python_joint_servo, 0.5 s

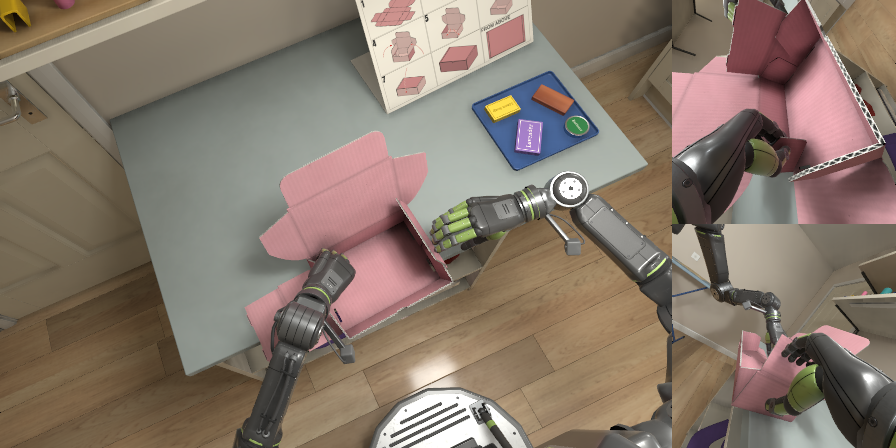R joints 25 44 -24 92 124 -66 -75, 450 -147 956, 9 67 -73, 10 73 68, 70, tips 15 4 125, 21 90 125, 4 89 125, -13 90 121, -27 89 109. L joints 34 31 -40 108 41 -64 -28, 515 93 895, 44 10 -89, -37 93 -8, 0, tips 16 -48 119, 19 -60 125, 4 -57 124, -12 -53 121, -28 -56 109. Torso joints 440. Base. Camera 215 116 1867, 38 -8 -92, -40 -91 -9
right.servo_j([0.440, 0.767, -0.416, 1.609, 2.158, -1.154, -1.314])
right.gripper.move(0.070)
right.move_thumb(0.015, 0.004, 0.125)
right.move_index(0.021, 0.090, 0.125)
right.move_middle(0.004, 0.089, 0.125)
right.move_ring(-0.013, 0.090, 0.121)
right.move_little(-0.027, 0.089, 0.109)
left.servo_j([0.585, 0.543, -0.702, 1.892, 0.716, -1.108, -0.493])
left.gripper.move(0.000)
left.move_thumb(0.016, -0.048, 0.119)
left.move_index(0.019, -0.060, 0.125)
left.move_middle(0.004, -0.057, 0.124)
left.move_ring(-0.012, -0.053, 0.121)
left.move_little(-0.028, -0.056, 0.109)
torso.move(0.440)
base.move(0.000, 0.000, 0.000)

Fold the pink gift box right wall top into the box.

right.servo_j([0.604, 0.859, -0.582, 1.793, 1.842, -1.035, -0.904])
right.gripper.move(0.077)
right.move_thumb(0.015, 0.002, 0.125)
right.move_index(0.020, 0.096, 0.125)
right.move_middle(0.004, 0.092, 0.125)
right.move_ring(-0.013, 0.091, 0.121)
right.move_little(-0.028, 0.094, 0.107)
left.servo_j([0.579, 0.541, -0.714, 1.867, 0.717, -1.107, -0.504])
left.move_thumb(0.020, -0.074, 0.102)
left.move_index(0.020, -0.038, 0.115)
left.move_middle(0.004, -0.048, 0.120)
left.move_ring(-0.012, -0.049, 0.119)
left.move_little(-0.028, -0.056, 0.110)
